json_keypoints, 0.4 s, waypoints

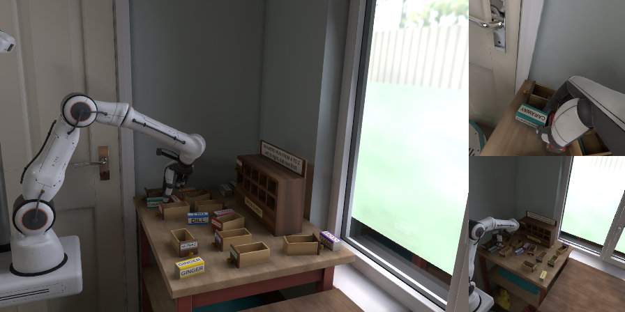R 523 190 41, -28 4 -96, 14 99 0, 16, tips 22 40 176, 22 92 178, 9 62 102, -14 57 91, -30 56 82. Base. Camera 188 -1279 600, 39 89 -25, 92 -39 3
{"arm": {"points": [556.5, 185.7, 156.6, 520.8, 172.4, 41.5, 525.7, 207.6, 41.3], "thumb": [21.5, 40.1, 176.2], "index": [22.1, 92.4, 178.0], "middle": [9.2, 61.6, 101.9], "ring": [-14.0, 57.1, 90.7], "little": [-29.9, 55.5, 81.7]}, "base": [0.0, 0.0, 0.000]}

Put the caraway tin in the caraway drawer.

{"arm": {"points": [546.1, 185.6, 206.0, 515.5, 178.0, 89.8, 517.4, 198.5, 89.8], "thumb": [22.5, 54.3, 173.1], "index": [23.7, 78.6, 173.9], "middle": [9.3, 61.5, 95.2], "ring": [-13.9, 58.0, 84.4], "little": [-29.2, 56.9, 76.5]}}
